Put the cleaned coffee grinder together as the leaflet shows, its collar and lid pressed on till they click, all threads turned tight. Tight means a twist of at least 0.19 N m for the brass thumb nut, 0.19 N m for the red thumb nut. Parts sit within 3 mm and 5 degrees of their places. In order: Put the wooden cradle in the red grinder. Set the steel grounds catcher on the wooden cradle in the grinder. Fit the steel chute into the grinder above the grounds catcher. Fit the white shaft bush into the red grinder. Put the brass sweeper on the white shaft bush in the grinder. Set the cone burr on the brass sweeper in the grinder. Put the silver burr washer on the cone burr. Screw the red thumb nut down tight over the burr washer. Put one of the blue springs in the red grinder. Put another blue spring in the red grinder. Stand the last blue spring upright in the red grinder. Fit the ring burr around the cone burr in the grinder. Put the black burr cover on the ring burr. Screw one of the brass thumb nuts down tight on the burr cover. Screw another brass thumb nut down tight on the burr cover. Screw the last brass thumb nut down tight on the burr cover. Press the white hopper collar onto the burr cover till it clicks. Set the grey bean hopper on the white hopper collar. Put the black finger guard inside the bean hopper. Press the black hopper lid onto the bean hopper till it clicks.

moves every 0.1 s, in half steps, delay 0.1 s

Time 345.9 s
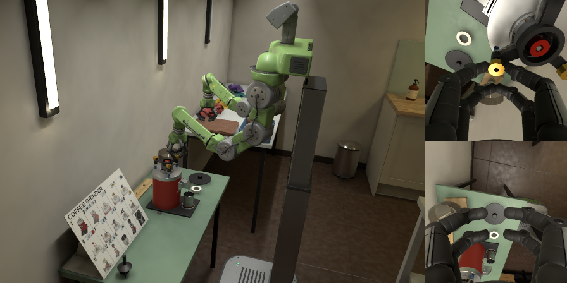C523 R501686770500600500600500496020t519482631i518518630m482518630r482482630e556645720 L464700677492596526405500469018t518517646i518483646m482495642r482506642e530661618

Lm500511495
L502498498500508500500t500480491i500529485m500516491r500483491
L506498499500546500500t500469482i500544471m500530478r500469478
L512498499500586500500t500463476i500551461m500538469r500462469
L514498497502608500500
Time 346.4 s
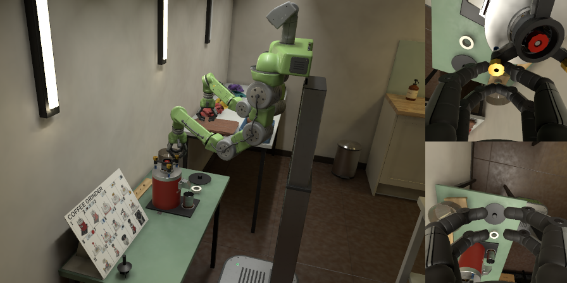C523 R501686770500600500600500496020t519482631i518518630m482518630r482482630e556645720 L465700677498596527400500491017t519516646i518483646m482495642r482505642e529661619

L513498495502612500500t500462475m500538469
L515496495502614500500t499463476
L516496498500616500500i500548463
L518496498500614500500
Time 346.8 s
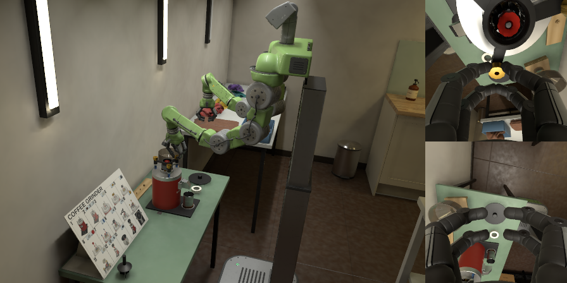C523 R500686769500600500600500496020t519482631i518518630m482518630r482482630e555645720 L467700675518596521424500565011t520514645i518487645m482496642r482505642e522654621

L518496496500614500500
L521496495502614498500
L521496493500608498500t498468479m500537470r500463470
L524498497502570498500t497471481i500542466m500536471r500464471
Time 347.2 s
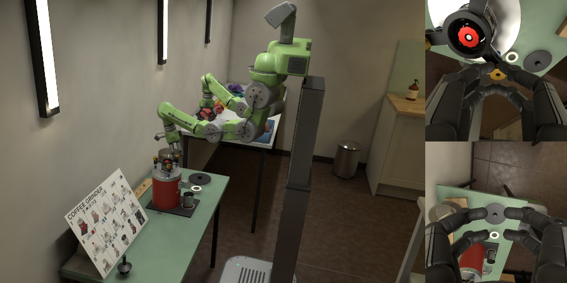C523 R500686770501600500600499496020t519482631i518518630m482518630r482482630e556645720 L466700673526597501495500600000t521507642i518493643m482496642r482505642e516644628

L529498500502528498500t497482488i500535473m500533475r500467475
L529498502t497485492i500531478m500529480r500471480
Lt497511507i500493504m500492505r500507505
Lt498511506i500496503m500494504r500506504
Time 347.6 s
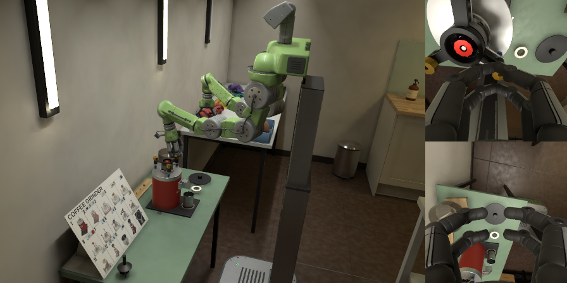C523 R500686770501600500600499496020t519482631i518518630m482518630r482482630e556645720 L466700672526597495516500599000t522502640i518493643m482495642r482505642e515640630

Lt497513505i500495502m500492503r500508503
Lt497515504i500493501m500491502r500510502
Lt496517504i500490501m500489501r500511501
Lt496518505
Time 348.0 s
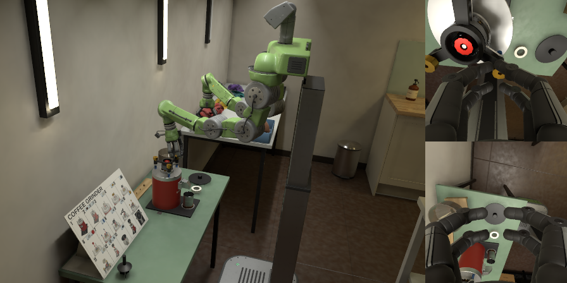C523 R500686770500600500600500496020t519482631i518518630m482518630r482482630e556645720 L466700672525597496516500599003t523505642i518486646m482486646r482514646e515640630

Lt496520506
Lt495523506
Lt494525507
Lt494528507i500498500
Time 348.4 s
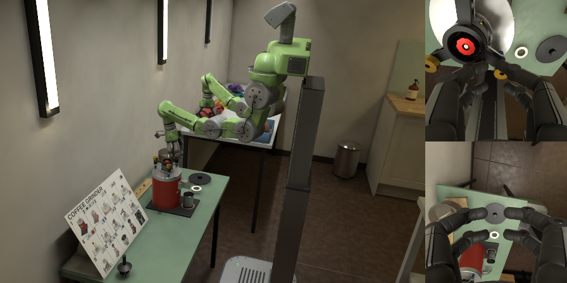C523 R500686770501600500600499496020t519482631i518518630m482518630r482482630e556645720 L466700671525597496515501599011t523508642i518481646m482479647r482521646e515640629

Lt493530507i500497500
Lt493532507i500495501
Lt493532506
Lt498504500i500499500
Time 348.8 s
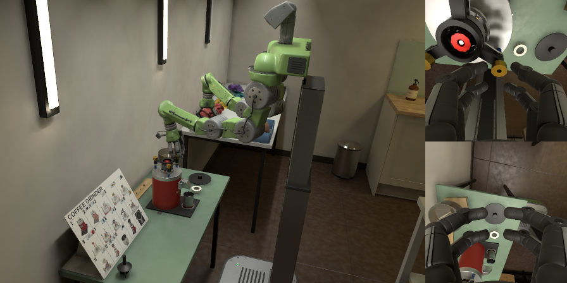C523 R501686770500600500600500496020t519482631i518518630m482518630r482482630e556645720 L469700672527596496516500599040t517535649i518479647m482479647r482521646e515640630

L502500500500498498500t502486498
L495502497500490498500t503482498
L493502497500476500500
L498500498500466500500t501494499
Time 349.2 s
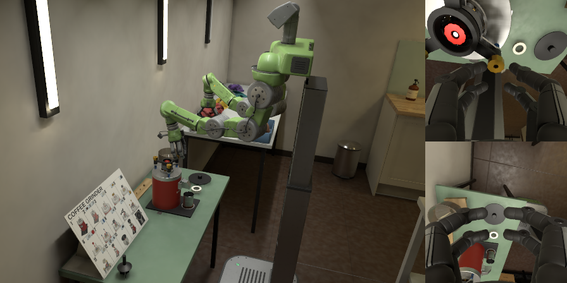C523 R501686770500600500600500496020t519482631i518518630m482518630r482482630e556645720 L470700673527596497511500599030t518525647i518479646m482479647r482521646e515640630

L504498499500472500500
L506496501500482500500t500497500i500502500m500503500r500498500
Lt500499500i500504500m500505500r500495500
Li500504500
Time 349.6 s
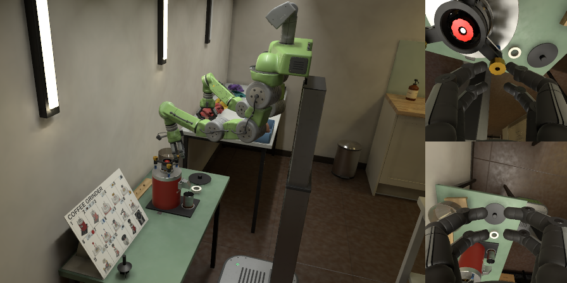C523 R501686770500600500600500496020t519482631i518518630m482518630r482482630e556645720 L469700674528596501493501600026t518521647i518479646m482480647r482520646e516643628

Lt500501500i500505500m500504500r500496500
Lt500495498i500505498m500505498r500496498
Lt500489496i500513495m500512495r500488495
Lr500490496
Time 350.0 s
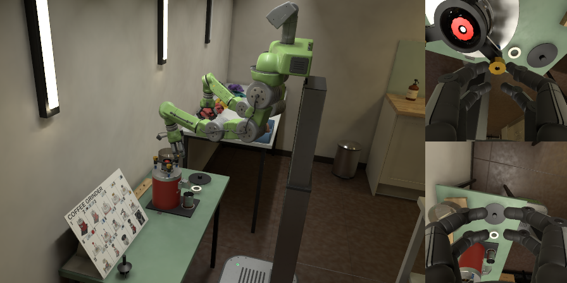C523 R501686770500600500600500496020t519482631i518518630m482518630r482482630e556645720 L469700674528596501493501600022t518520646i518483646m482486646r482515646e516643628

Lt500491497i500511496m500507497
hold
hold
L500498492502548502500t500491497i500512495
L499498488502590502500t500485494i500520491m500510495r500490495
